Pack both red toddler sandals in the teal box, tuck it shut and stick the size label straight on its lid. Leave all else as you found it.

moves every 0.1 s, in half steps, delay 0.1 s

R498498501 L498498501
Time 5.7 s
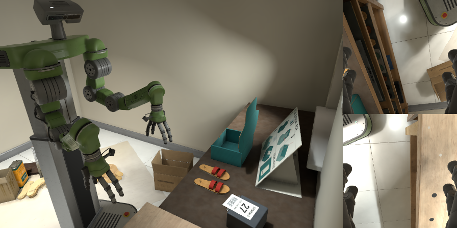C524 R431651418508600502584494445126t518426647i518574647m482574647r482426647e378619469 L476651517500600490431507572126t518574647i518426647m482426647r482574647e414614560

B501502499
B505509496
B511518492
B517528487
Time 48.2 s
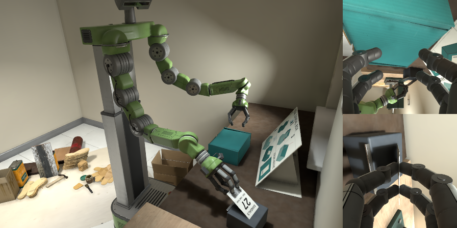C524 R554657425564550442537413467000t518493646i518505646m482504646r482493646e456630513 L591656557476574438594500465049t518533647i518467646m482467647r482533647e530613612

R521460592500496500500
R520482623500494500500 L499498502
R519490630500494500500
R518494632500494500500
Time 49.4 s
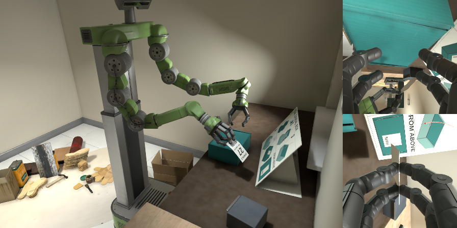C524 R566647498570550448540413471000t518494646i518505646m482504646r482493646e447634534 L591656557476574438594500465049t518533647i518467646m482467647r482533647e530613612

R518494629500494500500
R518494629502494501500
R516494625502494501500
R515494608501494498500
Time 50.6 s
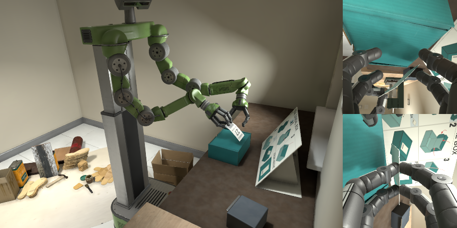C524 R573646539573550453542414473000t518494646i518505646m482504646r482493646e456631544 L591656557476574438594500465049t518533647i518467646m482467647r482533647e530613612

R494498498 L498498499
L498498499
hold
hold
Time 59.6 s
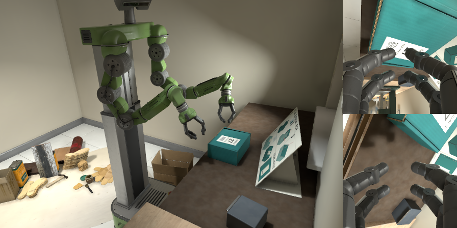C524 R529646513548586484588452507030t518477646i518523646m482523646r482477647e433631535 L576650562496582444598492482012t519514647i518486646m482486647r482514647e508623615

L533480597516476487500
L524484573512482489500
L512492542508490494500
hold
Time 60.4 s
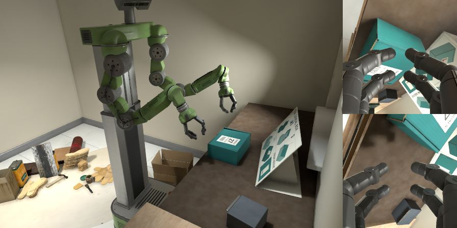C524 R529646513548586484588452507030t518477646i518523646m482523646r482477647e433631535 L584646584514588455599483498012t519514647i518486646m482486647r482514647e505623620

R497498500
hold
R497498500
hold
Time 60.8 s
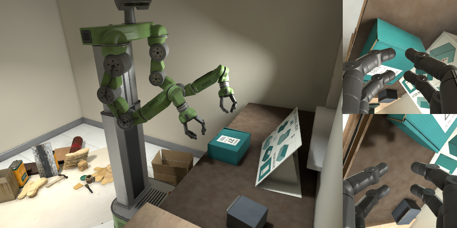C524 R529646513548586484588452507030t518477646i518523646m482523646r482477647e433631535 L584646584514588455599483498012t519514647i518486646m482486647r482514647e505623620

hold
hold
hold
hold
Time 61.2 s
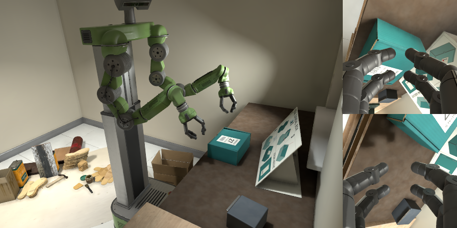C524 R529646513548586484588452507030t518477646i518523646m482523646r482477647e433631535 L584646584514588455599483498012t519514647i518486646m482486647r482514647e505623620

done
